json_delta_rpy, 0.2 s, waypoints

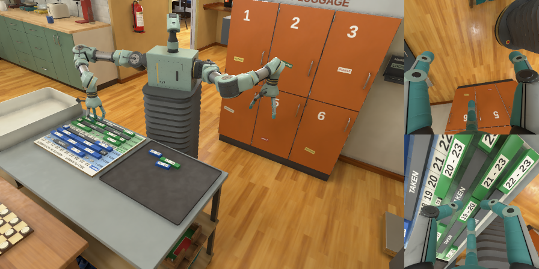R 273 -419 69, 3 -1 -100, -95 32 -3, 39, tips 0 -27 147, 24 13 147, -24 13 147. L 182 581 256, 0 0 -100, 0 -100 0, 142, tips 0 82 147, 71 -41 147, -71 -41 147. Base. Camera 1464 462 904, -81 -14 -56, -21 98 6

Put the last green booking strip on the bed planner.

{"right": {"position": {"x": 74.9, "y": 178.9, "z": 0.1}, "rotation": {"roll": 0.1, "pitch": 0.0, "yaw": -0.1}, "thumb": {"thumb_x": 0.0, "thumb_y": -0.8, "thumb_z": -0.2}, "index": {"index_x": 0.4, "index_y": -0.3, "index_z": 0.0}, "middle": {"middle_x": 0.4, "middle_y": -0.1, "middle_z": -0.1}}, "left": {"position": {"x": -0.2, "y": 0.3, "z": -0.1}, "rotation": {"roll": 0.0, "pitch": -0.1, "yaw": 0.0}}, "base": {"forward": 0.1, "left": 0.5, "turn_left": 0.0}}
